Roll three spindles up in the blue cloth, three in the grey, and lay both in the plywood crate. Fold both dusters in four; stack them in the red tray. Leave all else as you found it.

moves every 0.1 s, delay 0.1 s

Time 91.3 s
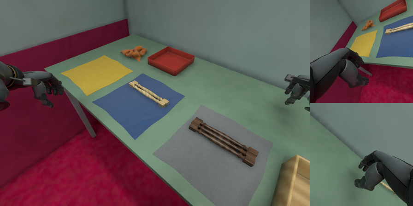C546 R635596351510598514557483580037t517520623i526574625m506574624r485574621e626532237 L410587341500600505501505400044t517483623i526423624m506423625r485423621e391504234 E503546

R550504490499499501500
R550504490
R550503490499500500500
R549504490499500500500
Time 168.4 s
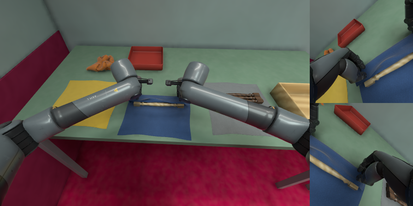C549 R531623369500600494505506600008t517535624i525559625m506560625r486559621e600579288 L479624371499600493495493400009t517466624i525440625m506440625r486441621e409585290 E500549

R500505498 L499502499
Ri500501500 L499504499
L500503501
Rt500499500
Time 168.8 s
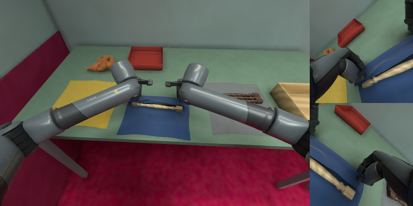C549 R531624368500600494505506600008t517535624i525559625m506559624r486560621e600580288 L479624370499600493495493400009t517466624i525441624m506441624r486441621e408586290 E500549

hold
hold
L500503501
Rm500502501
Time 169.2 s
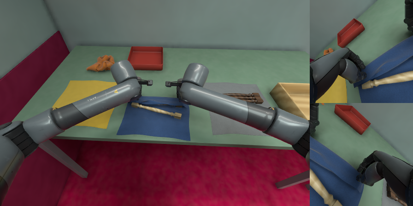C549 R531624368500600494505506600008t517535624i525560625m506559624r486560621e600580288 L479624371499600493495493400008t517466624i525441624m506441624r486441621e408586290 E500549

hold
Li500498501
Lm500498501
R500502500t501498499
Rt501498500m500503502 L500502500
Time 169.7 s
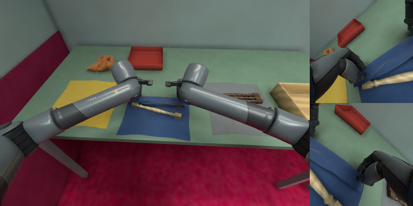C549 R531624368500600494505506600008t517535624i525560625m506559624r486560621e600579288 L479624371500600494495494400008t517466624i525441624m506441624r486441621e409586290 E500549

R500501500t500499500 L500500500i500497501
R500498500 L499499500
R501496501 L499497501
R501494501 L500494501i500499500
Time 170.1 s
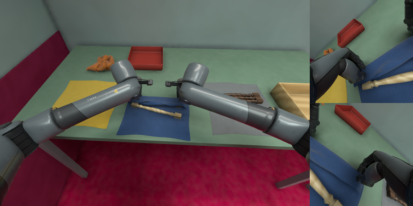C549 R531624368500600494505506600010t517533623i525560625m506560625r486560621e600579288 L479624370499600493495493400010t517466624i525440625m506440625r486441621e408585290 E500549

R500490500m500499499 L500490500
R500487500 L500486500i500501499
R500485500 L500485500m500501500
R500485500 L500485499i500501500
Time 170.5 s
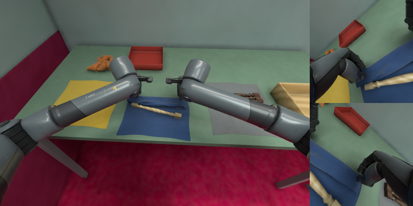C549 R531620368500600494505506600010t517533623i525560625m506561625r486560621e600578288 L479620370499600493495493400010t517466624i525439625m506439625r486441621e408584291 E500549

R500487500m500499500 L500487500
R500493500
R500498500
hold
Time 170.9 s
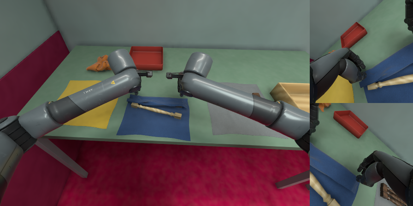C549 R531615368500600494505506600010t517533623i525560625m506560625r486560621e600576289 L479615370499600493495493400009t517466624i525440625m506440625r486441621e408582292 E500549

hold
R499500497502500500500t500496500i500505500m500505500r500505500 L500500498502500500500t500504500i500496500m500496500r500495500
R499500493504500500500t500490500i501510500m500511500r499510500 L500499496504500500500t500510500i501491500m500490500r499491499
R498500487507500499500t500488500i501512500m500513500r499513500 L498499493507500499500t500513500i501488500m500487500r499488500
R497499481511500499500r499509500 L498499491511500499500r499491500
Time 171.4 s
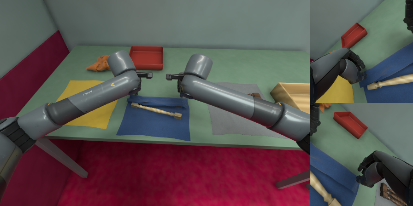C549 R531615367500600497505503600018t517529623i525564625m506564625r486564621e601577287 L479615370499600496495496400017t517470624i525436625m506436625r486436621e407583291 E500549

R496499476514500499500m500504500 L498500488514500499500t500505500
R496500473515500500500 L497500486515500500500r500498500
R495501472515500500500e512507481 L497500485516500500500
R495501473515500499500 L498500486516500499500
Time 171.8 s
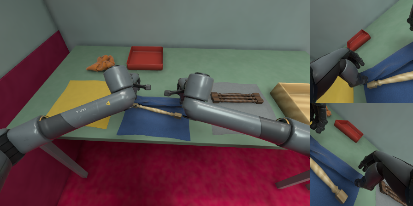C549 R529614358501599516505484599035t517521623i526573625m506573625r485573621e607580280 L478615366500599516495516401036t517479624i526427625m506427625r485427621e401587283 E500549

R495501474515500499500 L497501487515500499500e488507480
R495502476514500499500 L497502488514500499500e490506481
R497504480512500499500 L498504490512500499500e493507483
R498507484509500500500 L499507492510500499500
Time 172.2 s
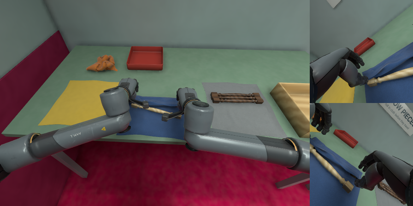C549 R527614347502592538504462592036t517521623i526573625m506573625r485573621e610584273 L477614361502593538495538408036t517480624i526427625m506427625r485427621e396590274 E500549

R498510490506500500500 L499510495507500500500
R498513494503500500500 L500513498
R499515497501500500500 L500514500501500500500
R500515500 L500515500
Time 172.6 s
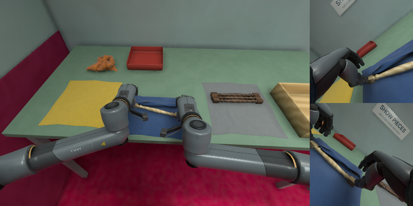C549 R526618342502588547504453588036t517521623i526573625m506573625r485573621e610588268 L477618358502588547495547412036t517480624i526427625m506427625r485427621e395593269 E500549

R500514500 L500514499
R501512500 L500511500
R500507500 L500508500
R500504500 L500505500
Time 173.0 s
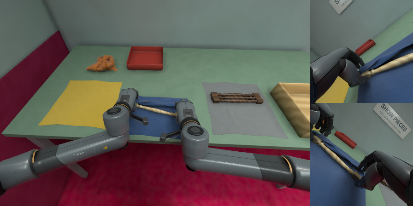C549 R526624342502588548504452588036t517521623i526573625m506573625r485573621e609590267 L477624358502588548495548412036t517480624i526427625m506427625r485427621e396596268 E500549

R500502500
hold
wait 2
L499500500
hold
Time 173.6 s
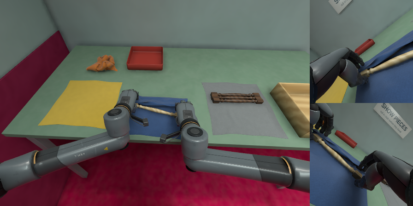C549 R526625342502588548504452588036t517521623i526573625m506573625r485573621e609590267 L477625358503588548495548412036t517480624i526427625m506427625r485427621e396596267 E500549

hold
R500500501
R500500503
R500500505
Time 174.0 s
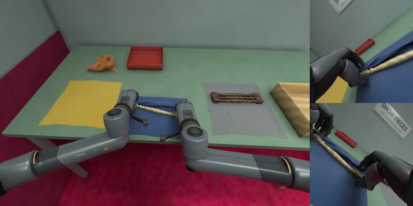C549 R526626343502588548504452588036t517521623i526573625m506573625r485573621e609590267 L477625358503588548495548412036t517480624i526427625m506427625r485427621e396596267 E500549

R501500506e500497504 L500500501
R501500507e500496505
R501500507 L500500501
R500500507
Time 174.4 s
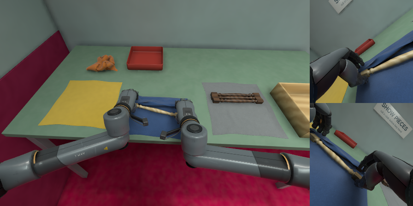C549 R527626345502588548504452588036t517521623i526573625m506573625r485573621e609589268 L477625359502588548495548412036t517480624i526427625m506427625r485427621e396596267 E500549

R500499507
R501499507 L500500501
R501500507
R501501507
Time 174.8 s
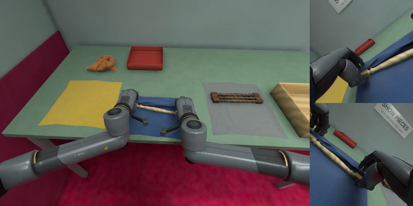C549 R527625349502588548504452588036t517521623i526573625m506573625r485573621e608589269 L476625359502588548495548412036t517480624i526427625m506427625r485427621e396596267 E500549

R500500507 L500499501
R500500507
R501500507 L500500501
R501500508
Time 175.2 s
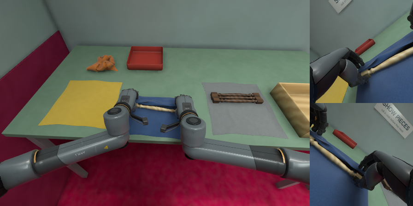C549 R527626352502588548504452588036t517521623i526573625m506573625r485573621e608589271 L476625359502588548495548412036t517480624i526427625m506427625r485427621e396596268 E500549

R501500508
R501499507 L500500501500499500500
R501499506
R500500506
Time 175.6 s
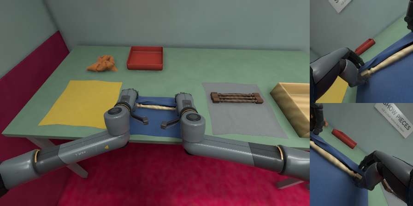C549 R528625355502588548504452588036t517521623i526573625m506573625r485573621e607589272 L476625360502588548496548412036t517480624i526427625m506427625r485427621e397596268 E500549

R500500505
R500500503
hold
hold
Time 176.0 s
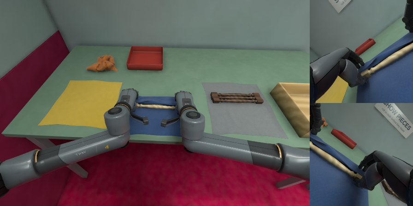C549 R528625357502588548504452588036t517521623i526573625m506573625r485573621e607589272 L476625360502588548496548412036t517480624i526427625m506427625r485427621e397596268 E500549

hold
L500500501
L500500501499500500500
L500500501498500500500
L500500500497500500500e498495504
L500500500497500500500
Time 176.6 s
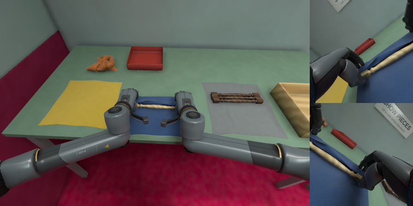C549 R528625357502588548504452588036t517521623i526573625m506573625r485573621e607589272 L476626360502589546496546412036t517480624i526427625m506427625r485427621e397596268 E500549

L500500501497500500500
L500500501496500500500
L500500501496500500500
L500500501497501500500
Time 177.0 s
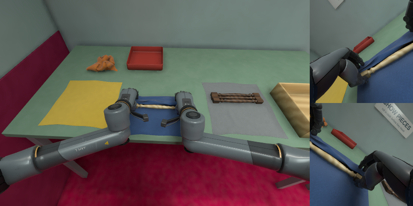C549 R528626357502588548504452588036t517521623i526573625m506573625r485573621e607589272 L476626360502591542496542409036t517480624i526427625m506427625r485427621e397594270 E500549

L500500501497500500500
L500500500497500500500
L500501500497500501500
L500500501497500501500
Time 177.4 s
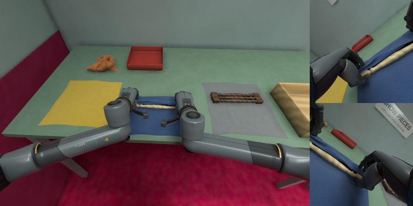C549 R528626357502588548504452588036t517521623i526573625m506573625r485573621e607589272 L476626360502593537496537407036t517480624i526427625m506427625r485427621e397594271 E500549

L501500501496500500500
L500500501496500500500
L500500500497500500500
L500500500497500500500
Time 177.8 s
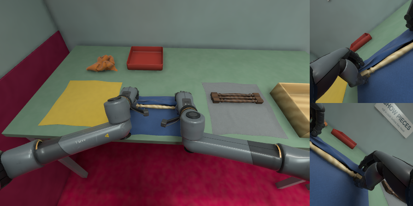C549 R528626357502588548504452588036t517521623i526573625m506573625r485573621e607589272 L476626361502595532495532405036t517480624i526427625m506427625r485427621e397593273 E500549

L500501501497500500500
L500500500500500500500
Lm500501500
hold
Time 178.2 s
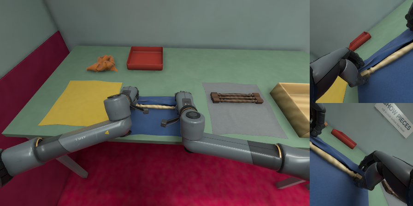C549 R528626357502588548504452588036t517521623i526573625m506573625r485573621e607589272 L476626361502595530496530405036t517480624i526427625m506426625r485427621e398593274 E500549

Lm500501499
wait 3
L500500500499500500500m500500501
R500500500499500500500
R500500501497500500500
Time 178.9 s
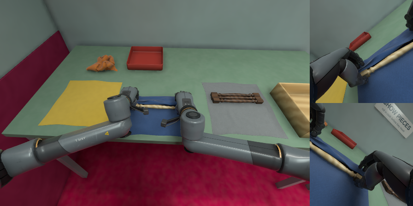C549 R528625357502588548504452588036t517521623i526573625m506573625r485573621e607589272 L476626361502596530496530405036t517480624i526427625m506427624r485427621e398593274 E500549

R500500501496500500500 L500500500
R500500501497500500500
R500500501497500500500
R500500501497500500500 Lm500499500
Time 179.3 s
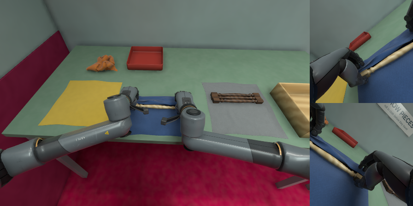C549 R528626357502590544504456590036t517521623i526573625m506573625r485573621e606588273 L476626361502596529496529405036t517480624i526427625m506427625r485427621e398592274 E500549

R500500501497500501500
R500500501497500501500
R500500501497500500500
R500500500496500500500
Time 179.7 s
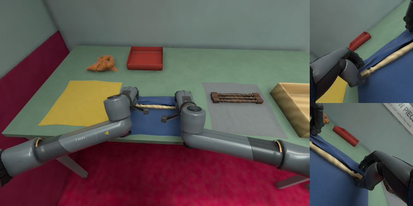C549 R528626357501592539505461592036t517521623i526573625m506573625r485573621e606588274 L476626361502596529495529404036t517480624i526427625m506427625r485427621e398592274 E500549

R500501500496500500500
R500501501497500500500
R500500501497500500500
R500500500500500500500
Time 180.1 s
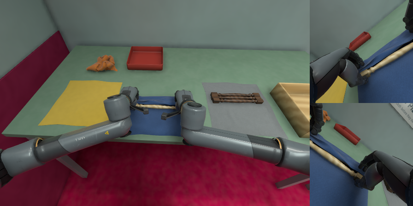C549 R528626357502594534505466594036t517521623i526573625m506573625r485573621e606587275 L476626361502596529495529405036t517480624i526427625m506427625r485427621e398592274 E500549

hold
Lm500501500
hold
hold
hold
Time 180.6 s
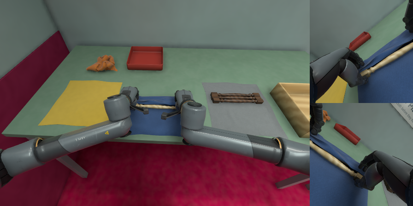C549 R528626357502594534505465594036t517521623i526573625m506573625r485573621e606587275 L476626361502596529495529405036t517480624i526427625m506427625r485427621e398592274 E500549

R500500499501500500500t500501500i500499500m500498500r500499500 L500500498502500500500t500498500i500502500m500502500r500501500
R500500498t500502500m500499500r501494500 L500500497503500500500t500497500m500501500r501506500
R500500498t500506499i500497499m500498499 L500500498503500500500t500493499i500505499m500502499r501507500
Rt500501500i500499500m500499500r500497500 L500500499501500500500t500499500i500502500m500501500r500503500
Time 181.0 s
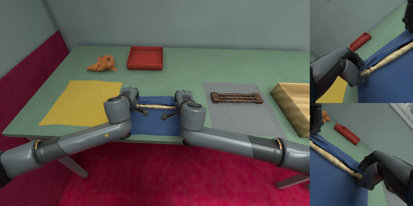C549 R528626357502594535505465593034t517522623i526572625m506572625r485570621e606587275 L477626360502595532495532405032t517478624i526429625m506428625r485431621e397593273 E500549

Rt500503500i500498500m500498500r500498500 Lt500496499i500503499m500502499r500503500
Rt500499501i500500501r500503500 Lt500501500i500499500m500501500r500497500
Rt500502500m500499500r500498500
Rt500501500i500499500m500498500r500500499 Lt500500501i500501501m500501501r500499500
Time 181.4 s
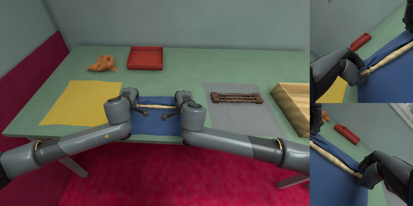C549 R528626357502594535505465593030t517524624i526570625m506571624r485569621e606587274 L477626360502595532495532406028t517475623i526431624m506430624r486432621e397593272 E500549

R500501498503500500500t500503500i500498500m500499500r500496500 L499500499502500500500t500499500i500501500m500499500r500504500
R500501497505500499500t501506499i500496499m500498500 L499501498504500500500t501494499i500503499m500501500r500505500
R499501497t501500500i500499500m500499500r500500501 L499501498504500500500t500499500i500501500r500501500
R499500499501500500500t500498500i500499500m500498500r500502500 Lt500497500i500503500m500502500r500503500
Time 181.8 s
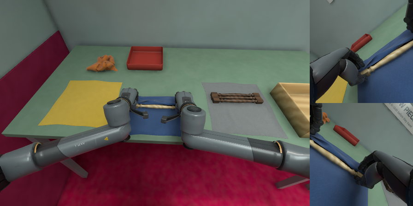C549 R528626356503592539504461592024t517528623i525568624m506569624r486565621e606588273 L476626359502593536495536407024t517472623i525433624m506430624r486435621e397594271 E500549

Lt500494499i500504500m500502500
Lt500501500i500499500r500497500
Rr500501500 Lt500503500
Ri500499500m500499500r500499500 Li500500501r500499500
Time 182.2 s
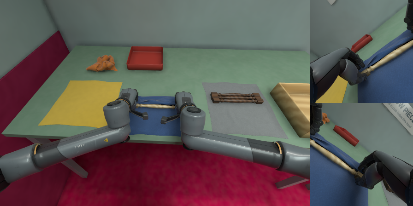C549 R527626356502592540504460592026t517525623i525568625m506568624r486568621e606588273 L476626359502593537495537407022t517471623i525434625m506432624r486434621e397594271 E500549

R500500499502500500500t500501500r500495500 L500500499501500500500t500499500i500501500r500504500
R501500497505500500500t500506499i500497499 L501500497504500500500t500494499i500503499m500501500r500505500
R501500497504500500500t500502500i500499500m500499500r500499500 L501500496t500498500i500501499m500503500r500500499
R500500499502500501500t500502500i500499500r500497500 Lt500499500i500503500m500501500r500503500
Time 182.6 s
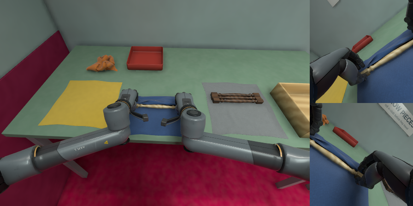C549 R528626355502590543504456590021t517528623i525566624m506567624r486563621e607589272 L476626359502592540495540408020t517470623i525435624m506433624r486437621e397595270 E500549

Rt500498501i500501501r500501500 Lt500497499i500504499
Rt500501500i500499500r500499500 Lt500502500i500499500r500499500
Rt499500500i500499500r500503500 Lt500502501m500501500r500496500
Ri500499500 Li500497501
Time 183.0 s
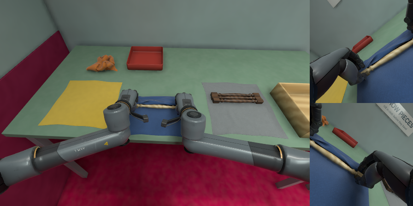C549 R528626355502590544505456589021t517528623i525566625m506566624r486563621e607589271 L476626358502592540495540408018t517470623i525436624m506434624r486437621e396595269 E500549

Li500499501
Ri500501500
Rt500498500i500502500m500501500r500502500 Lt500502500i500499500m500499500r500498500
R500499499t501495500i500505500m500504500r500505500 L500499500t500505500i500496500m500495500r500495500
R500498499 L500498499
R500497498 L500497498
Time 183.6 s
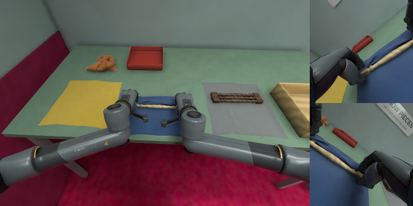C549 R528626355502590544505456589025t516526623i525567625m506568624r486568621e607589272 L476626358502592540495540408024t517474624i525433625m506433624r486432621e396595269 E500549

R500496498t500499500 L500496498
R500497498
hold
R500500500
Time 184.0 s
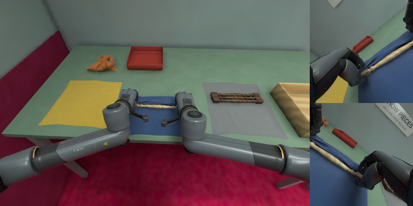C549 R528625355502590544505456589030t517523623i526570625m506570624r485570621e607589271 L476625358502592540495540408030t517476624i526430625m506430624r485430621e396595269 E500549

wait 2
R500499499 L500499499
R500498498 L500497498
R500496497 L499496496
R500494495499500500500 L499495494
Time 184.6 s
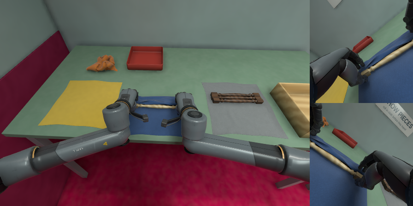C549 R528624354502590544505456589030t517523623i526570625m506570624r485570621e607589271 L476624357502592540495540408030t517477624i526430625m506429624r485430621e396594269 E500549

R500493492496500500500 L500493492498500500500
R500492491494500500500 L500491490495500500500
R500491489492500500500e503491504 L501491488493500500500
R500491486489500500500 L500492485491500500500
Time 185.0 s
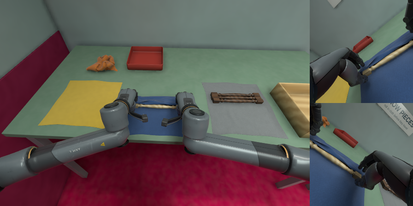C549 R528622351501592540505460592030t517523623i526570625m506570624r485570621e608588271 L476622354502593537495537407030t517477624i526430625m506429624r485430621e395593269 E500549

R500493484487500500500 L500493483489500501500e496491505
R500495482487500500500 L500494481489500501500
R500497480488500500500 L501497481490501501500
R500500478489500500500 L500500480490500500500
